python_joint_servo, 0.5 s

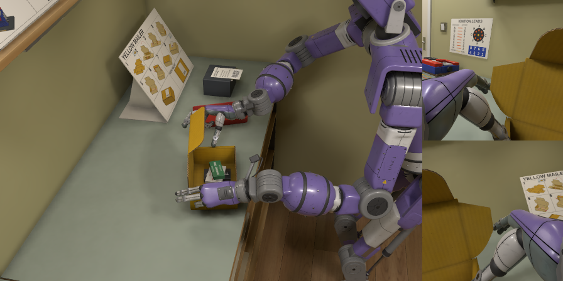R joints 71 34 -79 99 -19 -53 134, 604 -27 917, 54 55 -63, 83 -44 33, 96, tips 22 -12 123, 23 106 124, 7 106 126, -10 40 65. L joints 26 12 10 104 26 -38 33, 584 255 917, 61 -48 -63, -77 -56 -32, 96, tips 19 12 122, 24 -104 125, 6 -106 126, -10 -40 66. Torso joints 462. Base. Camera 419 1296 1921, 9 -79 -61, -100 -8 -4
right.servo_j([1.240, 0.589, -1.384, 1.720, -0.326, -0.922, 2.332])
right.gripper.move(0.096)
right.move_thumb(0.022, -0.012, 0.123)
right.move_index(0.023, 0.106, 0.124)
right.move_middle(0.007, 0.106, 0.126)
right.move_ring(-0.010, 0.040, 0.065)
left.servo_j([0.458, 0.207, 0.169, 1.807, 0.460, -0.670, 0.580])
left.gripper.move(0.096)
left.move_thumb(0.019, 0.012, 0.122)
left.move_index(0.024, -0.104, 0.125)
left.move_middle(0.006, -0.106, 0.126)
left.move_ring(-0.010, -0.040, 0.066)
torso.move(0.462)
base.move(0.000, 0.000, 0.000)

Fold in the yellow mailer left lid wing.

right.servo_j([1.230, 0.574, -1.387, 1.701, -0.355, -0.928, 2.336])
right.move_thumb(0.007, -0.012, 0.122)
right.move_index(0.023, 0.106, 0.125)
right.move_ring(-0.010, 0.040, 0.066)
left.servo_j([0.422, 0.293, 0.124, 1.793, 0.593, -0.583, 0.515])
left.gripper.move(0.079)
left.move_thumb(0.015, -0.002, 0.124)
left.move_index(0.024, -0.093, 0.125)
left.move_middle(0.006, -0.094, 0.125)
